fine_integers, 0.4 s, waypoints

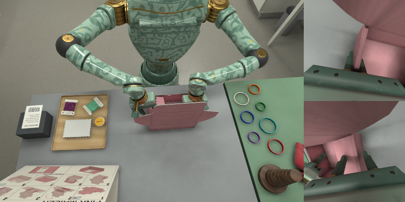R 532 -108 84, 16 31 -94, 2 -95 -32, 50. L 531 105 22, 35 1 -94, 1 -100 -1, 9. Base. Camera 883 -135 911, -44 4 -89, 7 100 2
53213,-10791,8429,-28099,140,-2337,5049,53141,10549,2212,-30846,-178,-5493,907,0,0,0

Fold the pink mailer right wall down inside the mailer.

53151,-10513,5965,-30628,-135,-4027,3219,53284,10434,1847,-30807,-224,-5743,25,-1,10,2
